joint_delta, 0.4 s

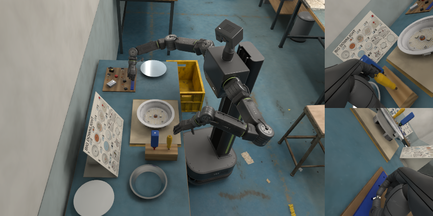R joints 63 56 -73 56 125 -67 -101, 561 -383 10, 18 4 -98, 14 99 7, 1, tips 15 28 90, 15 47 92, 5 36 59, -8 34 52, -18 33 48. L joints 128 94 -114 126 91 -67 9, 418 331 224, 0 0 -100, -91 42 0, 81, tips 13 10 103, 18 -89 104, 3 -90 105, -11 -90 102, -24 -88 86. Torso joints 688. Base. Camera 847 1167 1410, -22 -64 -74, -96 28 5

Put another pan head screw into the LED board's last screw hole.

R507510500526495500519500t500502499i501498499m500500501r500500500l500500501 Lt500500500 B500500500
